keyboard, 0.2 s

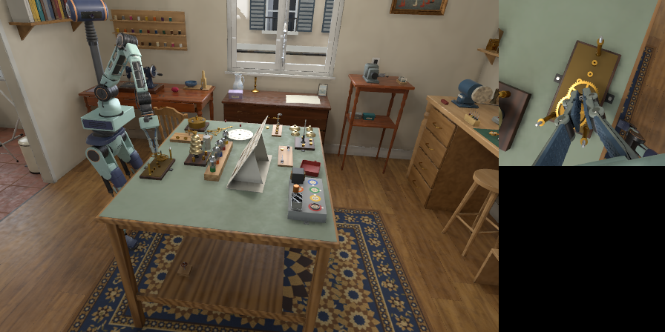R -514 772 1513, 17 93 -33, -88 0 -47, 7. Base. Camera 890, 1 50 87, 100 -2 0

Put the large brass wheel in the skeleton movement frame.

> f4 w1 e1 j1 x6
